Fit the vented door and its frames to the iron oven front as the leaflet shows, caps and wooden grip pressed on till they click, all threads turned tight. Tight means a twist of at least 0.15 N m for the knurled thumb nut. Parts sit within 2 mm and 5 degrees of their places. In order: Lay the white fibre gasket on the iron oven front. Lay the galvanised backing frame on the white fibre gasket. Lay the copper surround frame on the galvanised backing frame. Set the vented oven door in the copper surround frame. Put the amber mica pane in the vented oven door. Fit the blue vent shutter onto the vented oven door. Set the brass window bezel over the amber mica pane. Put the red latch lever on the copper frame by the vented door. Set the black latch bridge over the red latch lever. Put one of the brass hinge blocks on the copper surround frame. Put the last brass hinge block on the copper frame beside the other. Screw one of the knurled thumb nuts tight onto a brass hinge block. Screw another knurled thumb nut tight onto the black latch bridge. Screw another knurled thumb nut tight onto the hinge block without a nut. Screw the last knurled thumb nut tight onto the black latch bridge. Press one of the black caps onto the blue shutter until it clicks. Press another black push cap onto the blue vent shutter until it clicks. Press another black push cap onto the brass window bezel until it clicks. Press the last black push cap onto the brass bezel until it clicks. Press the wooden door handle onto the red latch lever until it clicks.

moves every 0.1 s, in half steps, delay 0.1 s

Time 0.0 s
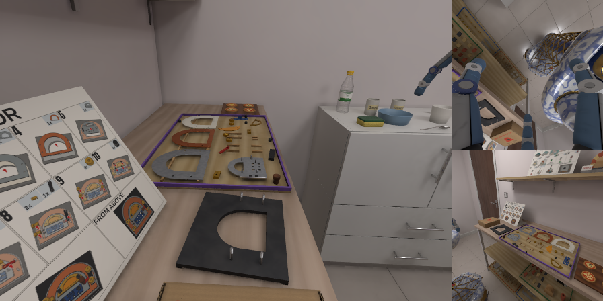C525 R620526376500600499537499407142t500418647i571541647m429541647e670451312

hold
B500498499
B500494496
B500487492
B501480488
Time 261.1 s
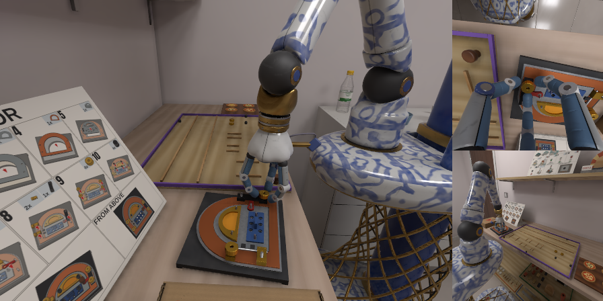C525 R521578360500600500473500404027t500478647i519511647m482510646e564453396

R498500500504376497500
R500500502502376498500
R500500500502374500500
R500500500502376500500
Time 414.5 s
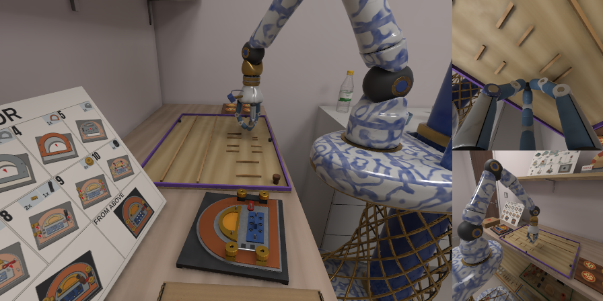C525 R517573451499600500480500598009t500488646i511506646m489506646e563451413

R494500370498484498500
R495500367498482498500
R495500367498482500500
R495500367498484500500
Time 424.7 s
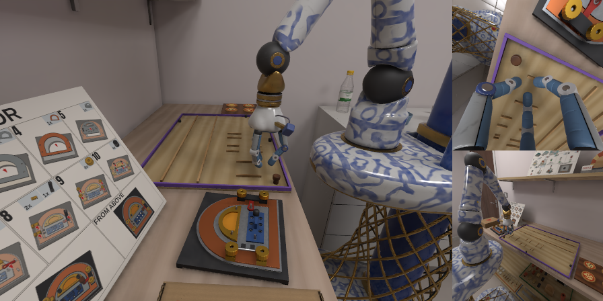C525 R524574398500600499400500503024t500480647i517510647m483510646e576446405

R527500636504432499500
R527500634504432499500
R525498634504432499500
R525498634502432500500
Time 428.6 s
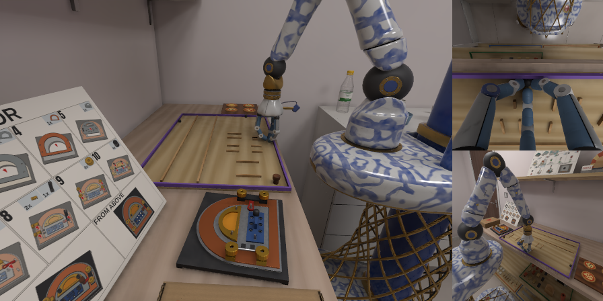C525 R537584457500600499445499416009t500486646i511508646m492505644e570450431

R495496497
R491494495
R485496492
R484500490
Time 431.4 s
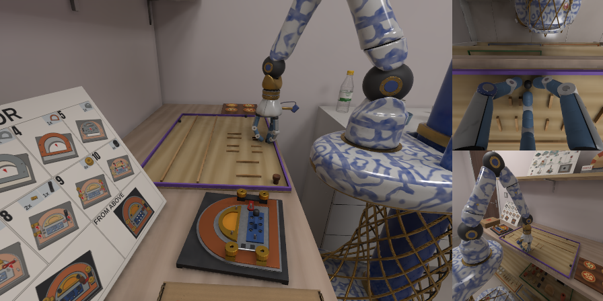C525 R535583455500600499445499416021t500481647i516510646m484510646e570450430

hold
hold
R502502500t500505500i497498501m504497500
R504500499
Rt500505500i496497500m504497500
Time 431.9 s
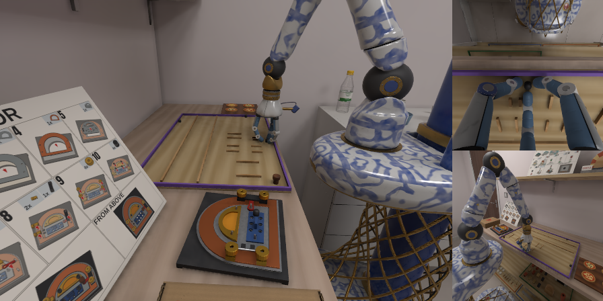C525 R536584455500600499445499416020t500482647i516510646m484509647e570450430

R502500500t500505500i495497500m504497500
R502492500t500505500i495497500m504498500
R502482500t500501500i498498500m503499500
R500476500t500503498i496497497m505497497
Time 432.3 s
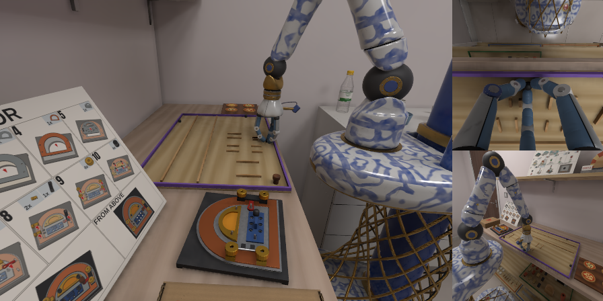C525 R536582454500600499445499416010t500488648i512507648m488507648e572449429

R500476500t500506497i493495495m508495495
R500486500t500506496i493496495
Rt500506497m506497496
hold
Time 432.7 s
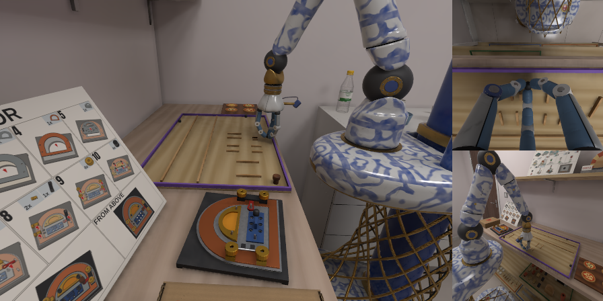C525 R536579454500600499445499416008t500488647i511506646m490506646e574447428

hold
R499478496500502500500m506496497
R498460484500504500500
R491462449500508500500
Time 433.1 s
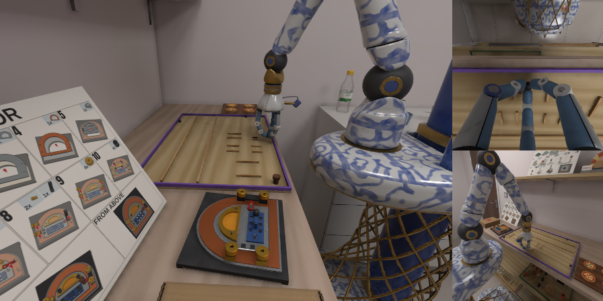C525 R536576454500600499445499417009t500488646i511507646m489506646e578446426

R482476414500514500500
R474488387500518500500
R472496371500522500500
R473500364498522500500
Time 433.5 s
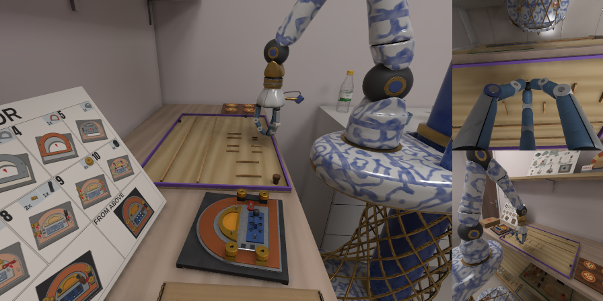C525 R532571435500600500436500423009t500488646i511507646m489506646e581444418

R470500363498522500500e490502455
R471500365498522500500e483506452
R470500361498522500500
R471500365496522501500
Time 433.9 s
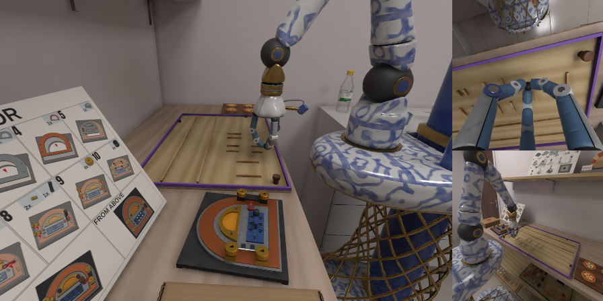C525 R526571407500600501425501434009t500488646i511507646m489506646e578445408

R468500363496524501500
R470500363498524500500
R470500363498522500500
R470498363498522502500
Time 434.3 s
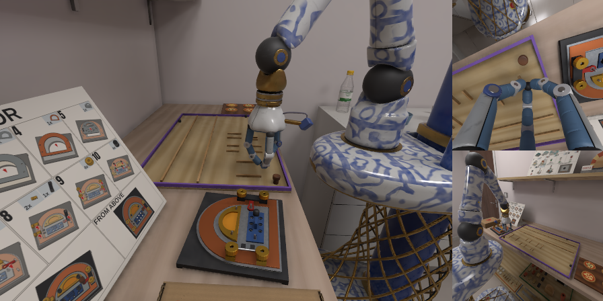C525 R521572379501600501415501447009t500488646i511507646m489506646e572449396

R471498365496522503500
R470498363496522501500
R469500367498522500500e477542426
R473506383498520500500e482544428
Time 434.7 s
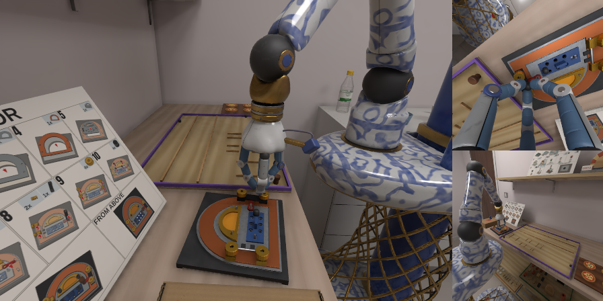C525 R515571350501600501408501461009t500488646i511507646m489506646e567456382

R478512400498516502500e483542440
R485522439498510502500
R492530471498506500500
R497522492
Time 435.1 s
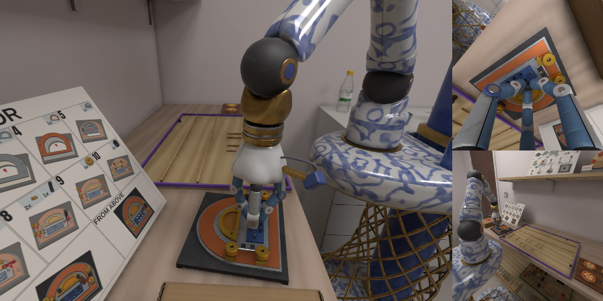C525 R512575333500600501404501471009t500488646i511507646m489506646e564464373

R498508498
hold
hold
Ri494497497
hold
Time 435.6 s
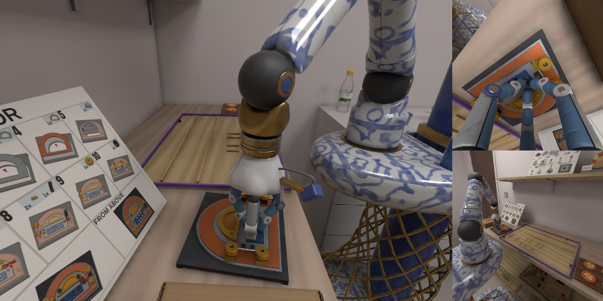C525 R511577332501600500404501471009t500488646i511507646m489506646e564464372

R502500502
R504502501498498502500
R506504501
R508504501
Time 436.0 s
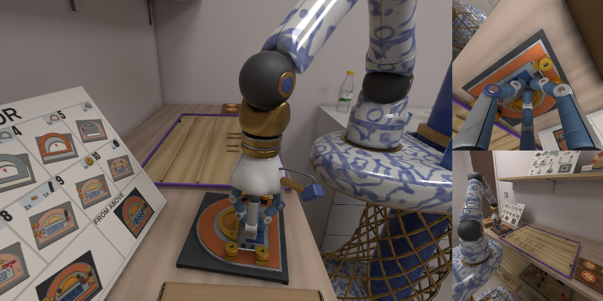C525 R512577333500600500404500471009t500488646i511507646m489506646e564464373

R506504499
R504506499
R502508500
R500508500
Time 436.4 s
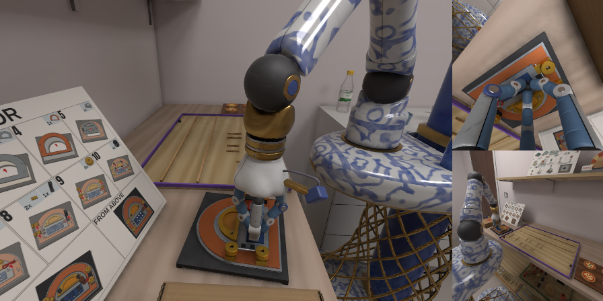C525 R513579333500600500404499471009t500488646i511507646m489506646e564464372

R500506500
hold
hold
hold
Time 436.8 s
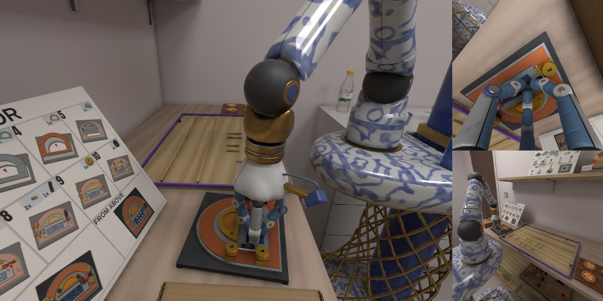C525 R513580333500600500404500471009t500488646i511507646m489506646e564464372

Rt500503499i497498499m504498499
R500500500t500499500i500499500m501500500
Ri501500500m499500500
Rt500498500i501501500m499501500
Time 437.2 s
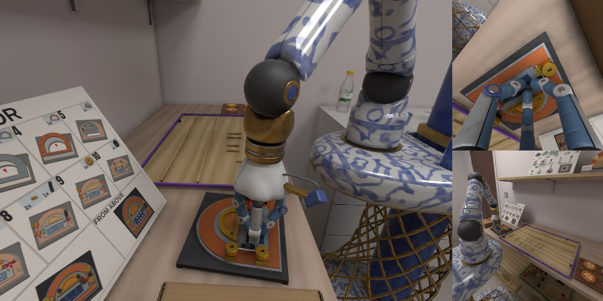C525 R513580333500600500404500471011t500487647i512507647m488506647e564464372

Rt500498499i502501499m498501499
Rt500498500i502502500
Rt500498500i501501500m498501500
Rt500498500
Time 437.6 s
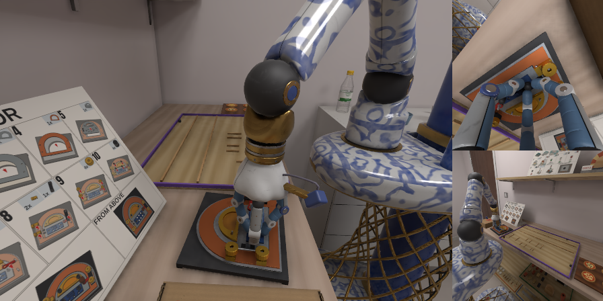C525 R513580332500600500404500471016t500484646i514509646m486508647e564464372

Ri501500500
Rt500499500
R500498500
R500496500m500501500
R500492500
R500490500
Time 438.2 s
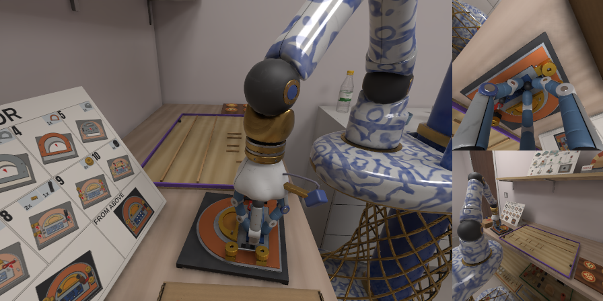C525 R513579332500600500404499471017t500483646i514509646m486508647e564464372

R500492500t500505500i497498500m505497500
R500494500
Rt500505500i497498500
Rt500505500i496498500m505497499
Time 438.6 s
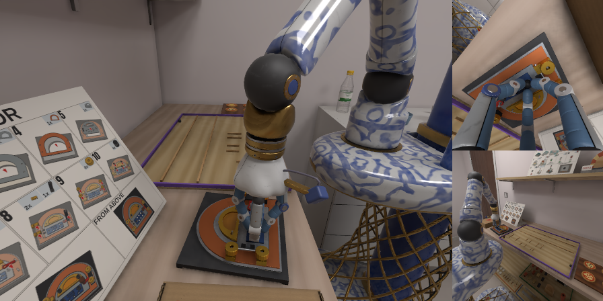C525 R513578332500600500404499471010t500487646i512507646m489506647e564464373

Rt500505500i496498500m505497500
Rt500505500i496498500
Rt500505500i496497500m500499500
R500504500t500499500i496497500m499500499
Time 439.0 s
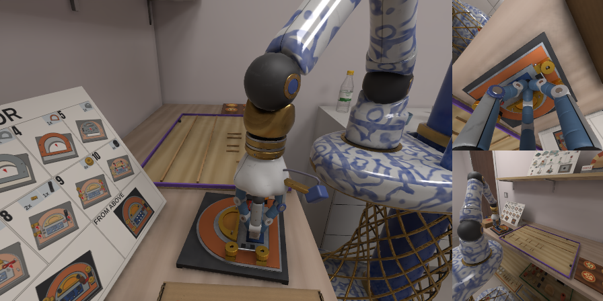C525 R513578332500600500404499471001t500492647i508505647m493505648e564463373

R500510500t500499499i496497500
R500512500t500504498i497498498m506496498
R500514502t500508497i494497496m510495496
R500516502i495497496
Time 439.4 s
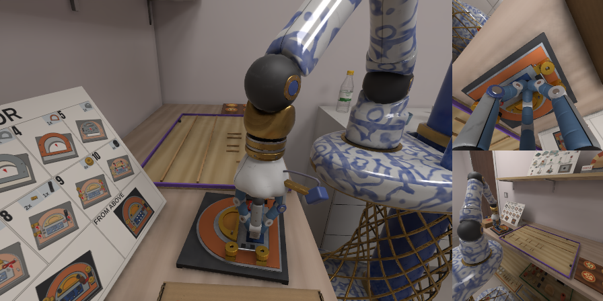C525 R513578332499600499404499471000t500493647i507504647m493504647e564464372

R500520500i494496496m508495496
R500522500
R500524500
hold
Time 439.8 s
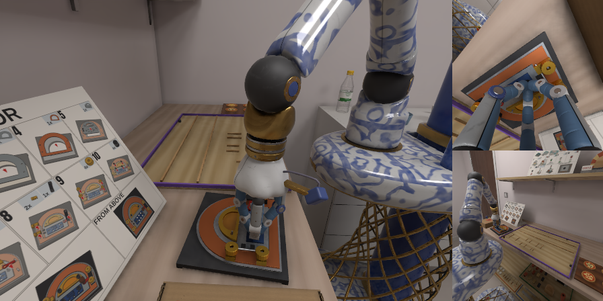C525 R513578333499600499404499471000t500493647i507505646m493505647e564464372

hold
R500512500
R500502500t500505498i495497497m506496497
R500494500t500502499i498499499m502498499
R500486500t500499500i501500500m499500500
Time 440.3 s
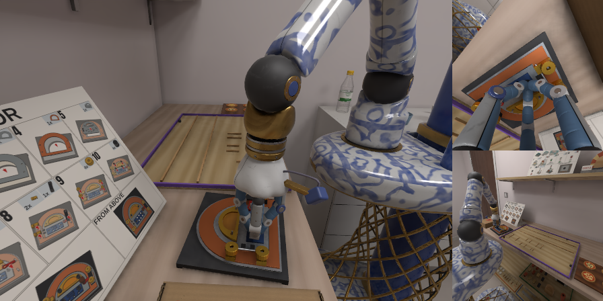C525 R513578333499600500404499471000t500493647i507505646m493505647e564464373

R500480500t500497500i502501500m498501500
R500478500t500491500i507504500m493504500
R500486500t500490500i508504500m492504500
hold
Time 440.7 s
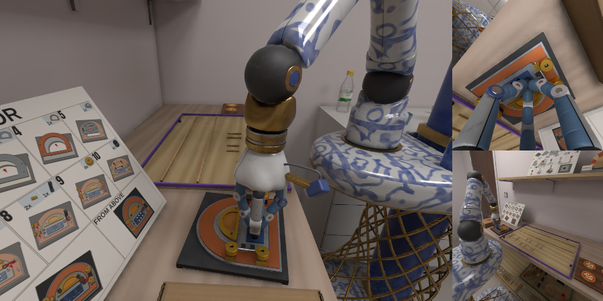C525 R513574332500600500404499471009t500488647i511507646m490507647e566462374

Rm496502500
hold
R501500504t500498500i502501501m498501500
R501500522i502501500
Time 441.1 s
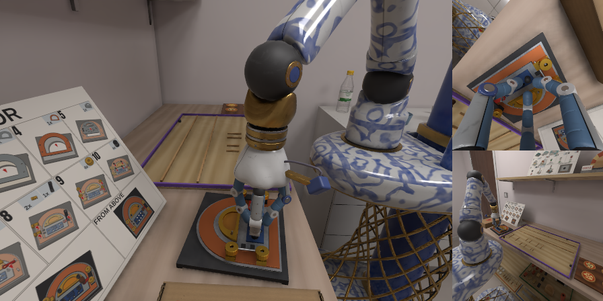C525 R513574332500600500404500471020t500482647i516509646m484509647e566462374

R503500548
R505500578500498500500
R506500600
R507500622502496500500
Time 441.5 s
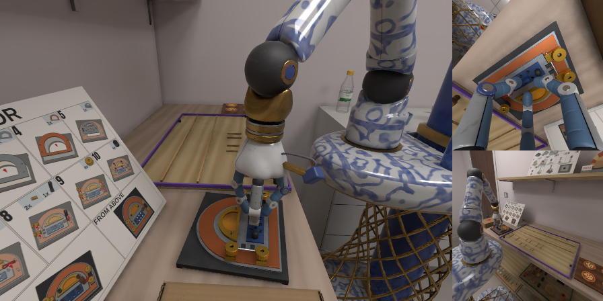C525 R513574344499600499405499470023t500480647i517510646m483510647e567457381

R509500632
R509500638502496498500
R507500638
R508500640502496500500
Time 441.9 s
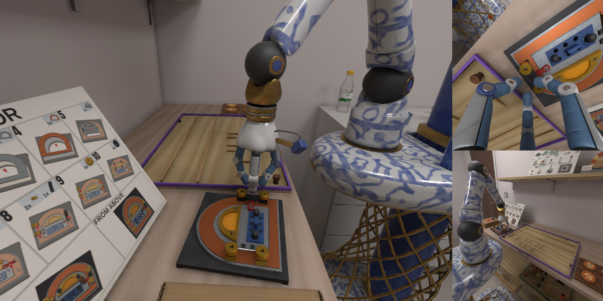C525 R515574372500600499405499468023t500480647i518510646m483510647e569451395

R507498636502496500500
R509498638
R507500638502498498500
R508500640502496498500
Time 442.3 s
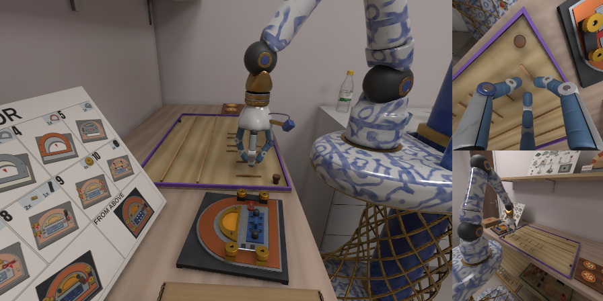C525 R516574400499600499406499466023t500480647i518510646m483510647e571448407

R507500638
R507498636502496500500
R507498636
R507498638502496500500
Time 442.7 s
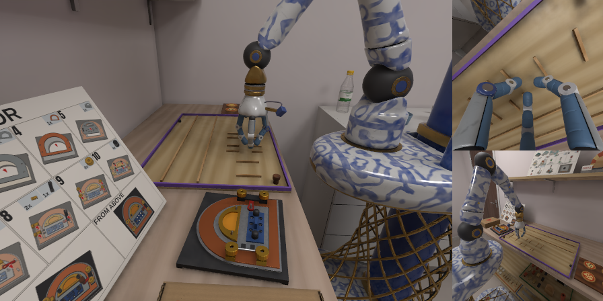C525 R517573429500600499407499463023t500480647i518510646m483510647e570448418

R507500638
R507500638502498500500
R507498638502498498500
R507498636502496498500e477524552
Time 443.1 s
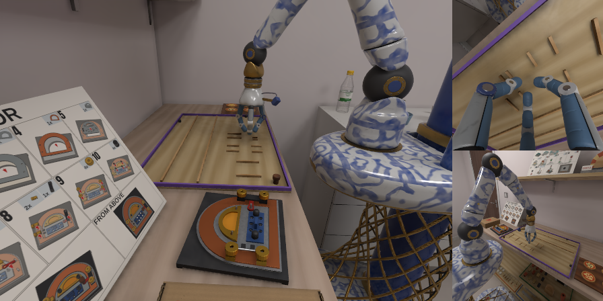C525 R519573458500600498408499461023t500480647i518510646m483510647e567451429

R507498636
R507498638502498500500
R509498638502498500500
R509498638502496500500
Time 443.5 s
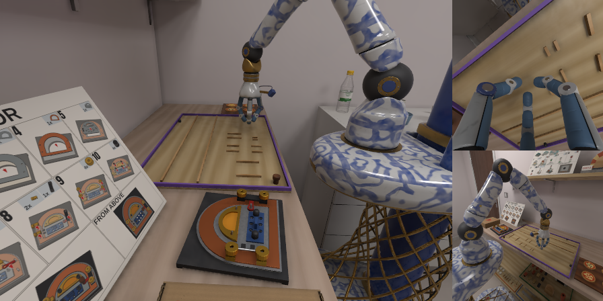C525 R520573486501600498409500459023t500480647i518510646m483510647e562458443

R507498636
R507498638502498500500
R507498634502498500500
R505504620
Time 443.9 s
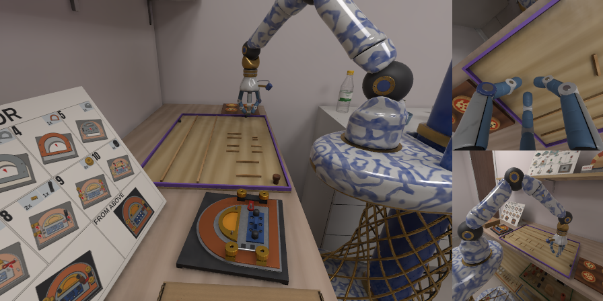C525 R522573515501600498410500457023t500480647i518510646m483510647e560469459

R504514598502498502500
R500526561
R498530529
R497522507
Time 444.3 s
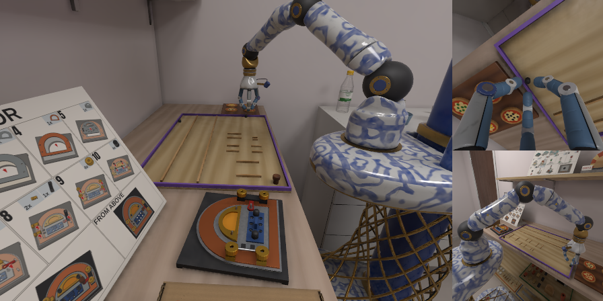C525 R523577532500600498410500455023t500480647i518510646m483510647e559479469

R498508500
hold
hold
R492502487500498500500
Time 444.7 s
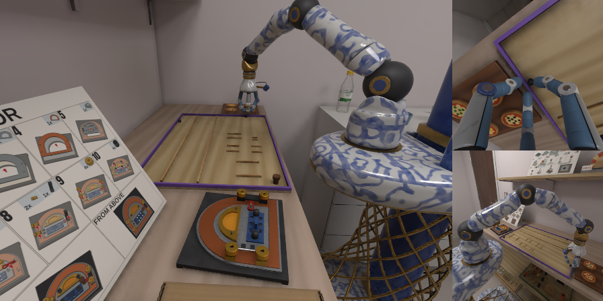C525 R523579533500600499410500456023t500480647i518510646m483510647e559479469

R486508476500498502500
R489516477500498502500
R494524489
R498524498
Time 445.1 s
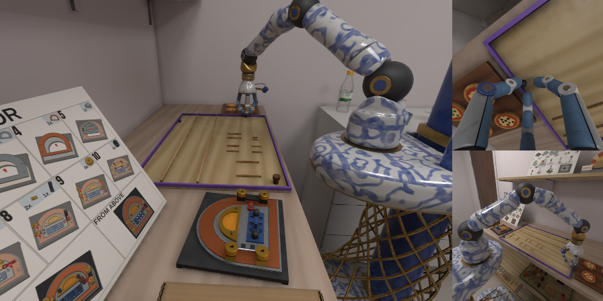C525 R521581529499600499411499454023t500480647i518510646m483510647e558479468

R498518498
R500510500
hold
hold
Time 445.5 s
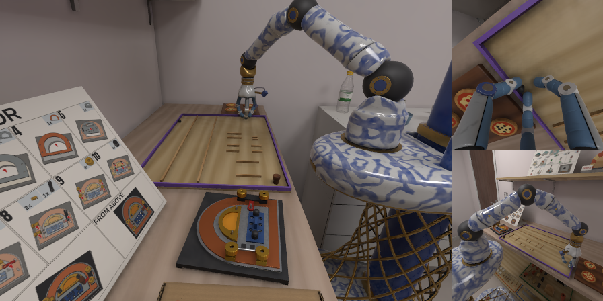C525 R521585529499600499411499454023t500480647i518510646m483510647e558480468

Rm499500500
Rt500503500i498499500m502499500
Rt500503499i497499499m503498499
R500502500t500505498i494497498m507496497
R500502502t500504498i495497498m506496497
hold
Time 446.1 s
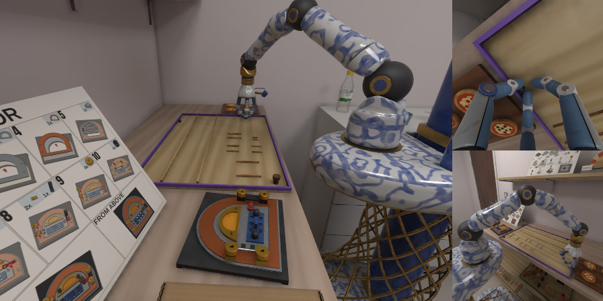C525 R521585529499600499411499454013t500485645i513508645m489507645e558480468

hold
Rm500499500
hold
R500500502i501500500
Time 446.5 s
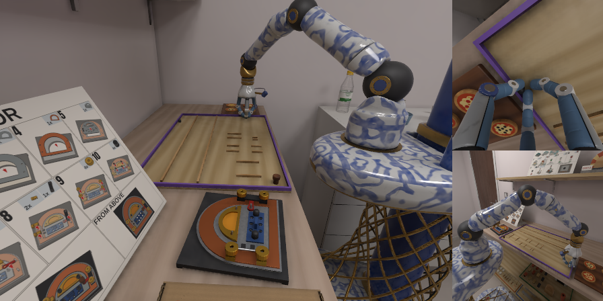C525 R521585529499600499411499454011t500486645i512507644m489506645e558480468

hold
hold
hold
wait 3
Rm500499500
